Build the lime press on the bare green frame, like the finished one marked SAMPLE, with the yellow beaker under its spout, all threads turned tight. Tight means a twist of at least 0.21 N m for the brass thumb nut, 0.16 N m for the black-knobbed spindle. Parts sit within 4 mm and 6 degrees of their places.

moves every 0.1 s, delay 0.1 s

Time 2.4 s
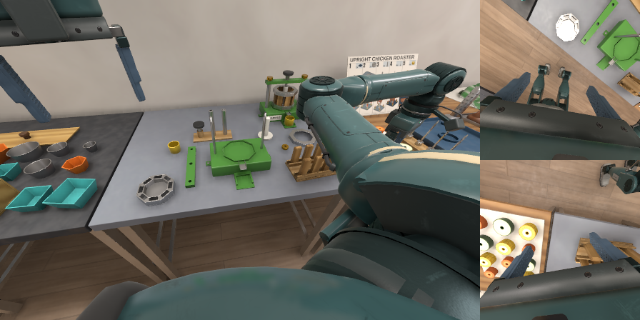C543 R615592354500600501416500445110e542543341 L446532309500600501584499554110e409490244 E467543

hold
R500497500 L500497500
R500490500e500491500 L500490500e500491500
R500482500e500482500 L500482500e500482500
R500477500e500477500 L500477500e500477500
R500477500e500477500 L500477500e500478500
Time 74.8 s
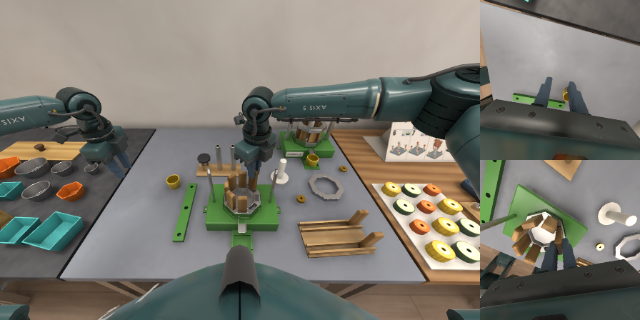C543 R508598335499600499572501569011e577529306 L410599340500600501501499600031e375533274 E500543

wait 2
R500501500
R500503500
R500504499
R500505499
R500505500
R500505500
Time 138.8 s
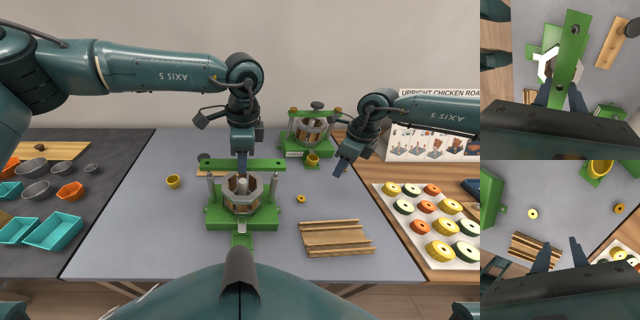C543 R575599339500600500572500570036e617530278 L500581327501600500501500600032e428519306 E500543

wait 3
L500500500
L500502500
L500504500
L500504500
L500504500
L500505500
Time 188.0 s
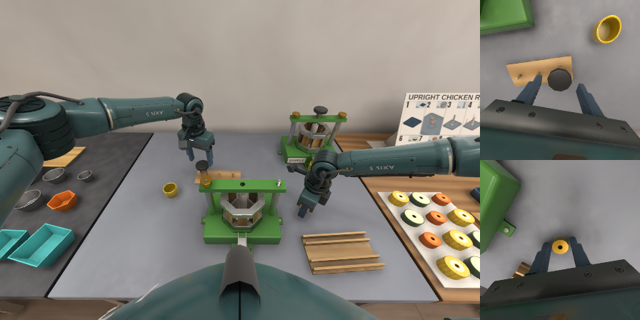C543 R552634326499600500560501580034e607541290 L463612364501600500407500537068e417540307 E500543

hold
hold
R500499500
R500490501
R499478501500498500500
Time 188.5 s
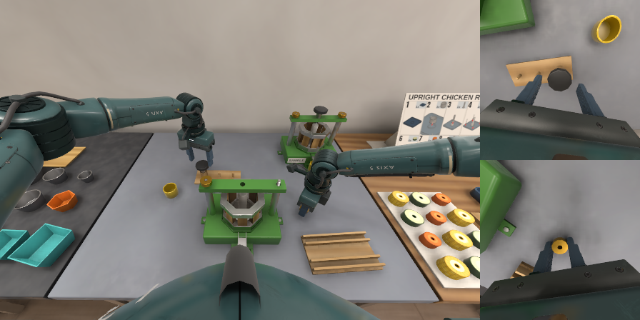C543 R552633326499600500559501581027e607541290 L463612364501600500407500537068e417540307 E500543

R497461500500492500500
R495448498500484500500
R490442497500472500500
R486444495500462500500e498473496
R484451495500455500500
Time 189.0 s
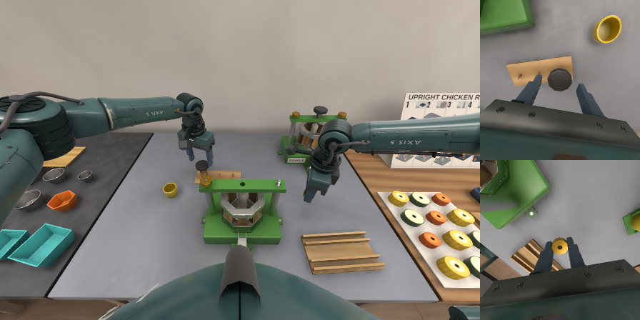C543 R549609325499600500530500595027e610532287 L463612364501600500407500537068e417540307 E500543

R484459495500453499500
R484466494500451500500
R483470494500451500500
R483474495500451500500e491491505
R483477495500452500500e490490505
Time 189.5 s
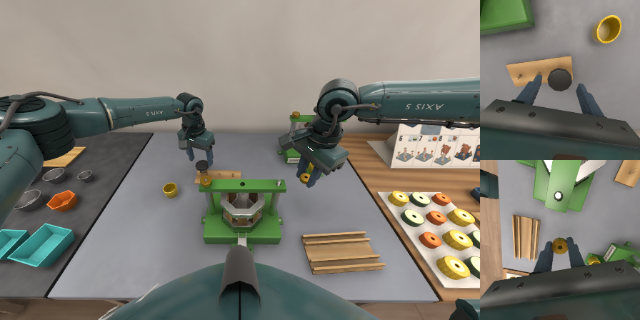C543 R540588322499600500445499584027e607523287 L463612364500600500407500537068e417540307 E500543

R484480495500451500500e489492506
R484482494500451500500
R484485494500452500500
R483488495500452500500
R483490495500451500500e488498508
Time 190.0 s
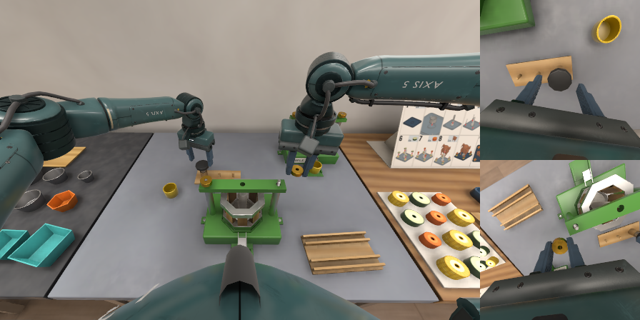C543 R531579319499600500400499509027e602519290 L463612364500600500407500537068e417540307 E500543

R483493494499452500500e488498508
R485499495500455500500
R487506496500460500500
R491511497500473500500
R496513498500488500500
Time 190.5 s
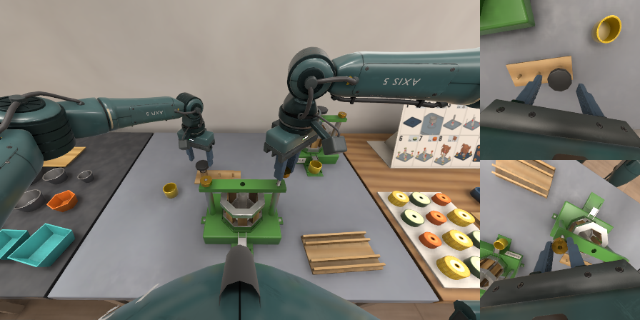C543 R523578316500600499425499434027e596521295 L463612364500600500407500537068e417540307 E500543

R499509499
R500503500500499500500
hold
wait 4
R500501500
R499502501
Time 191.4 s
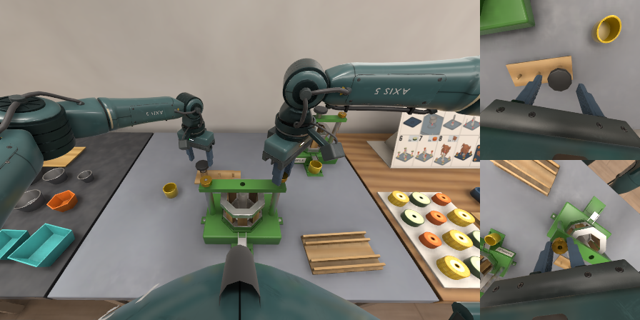C543 R523581316500600500429499429027e595523296 L463612364501600500407500537068e417540307 E500543

R499503501
R499504500
R500505500
R500505500
R500504500
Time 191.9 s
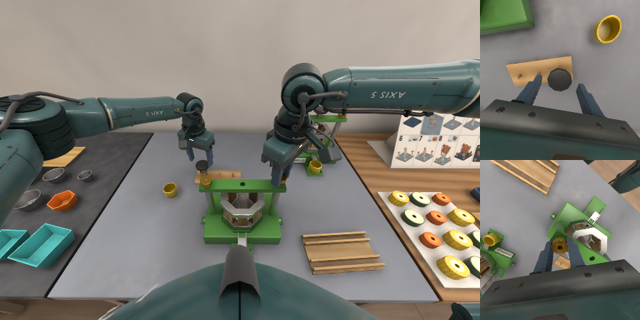C543 R523583316500600500429500429027e595524297 L463612364501600500407500537068e417540307 E500543

R500504500
R500503500
R500502500
hold
hold
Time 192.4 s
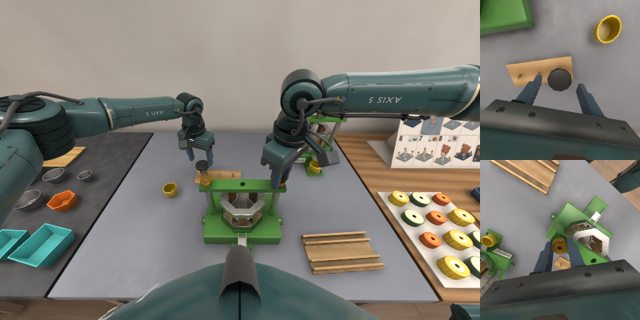C543 R522585316500600499429499429027e595525297 L463612364501600500407500537068e417540307 E500543

R500500500500523500500e499494499
R500500500500546500500
R501500500500555500500
R501500500500556500500e499492498
R501500500500556499500
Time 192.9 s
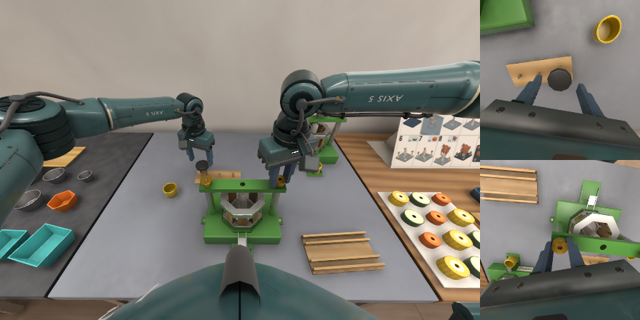C543 R522585316499600500403499475027e595523296 L463612364501600500407500537068e417540307 E500543

R501500500500555499500
R501500500500555500500e497491498
R501500500500556499500
R501500500500556499500
R501500500500556500500e497492498
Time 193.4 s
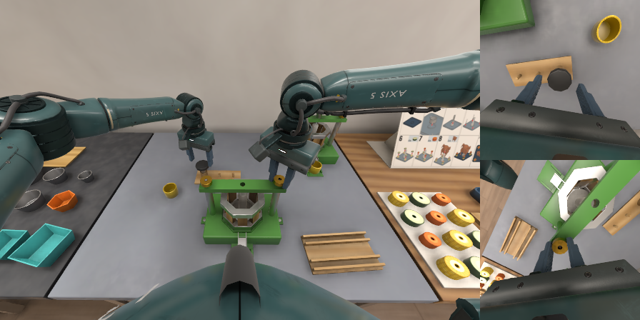C543 R522585316500600500429500570027e594518295 L463612364501600500407500537068e417540307 E500543

R501500500500556499500
R501500500500555499500e496490498
R501500500500555500500
R501500500500556500500e496489497
R501500500500556499500
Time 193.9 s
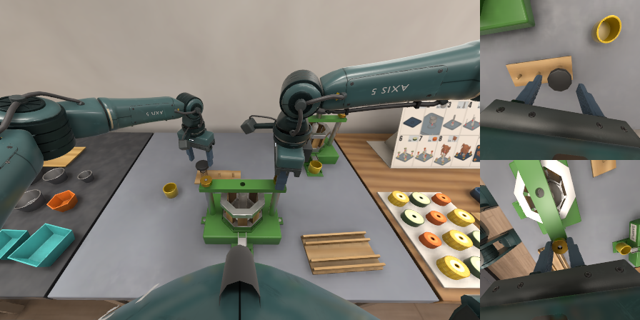C543 R522585316499600500523500597027e593514294 L463612364501600500407500537068e417540307 E500543

R501500500500556499500
R501500500500556500500e495487496
R501500500500555500500
R501500500500555499500
R501500500500556500500e493487495
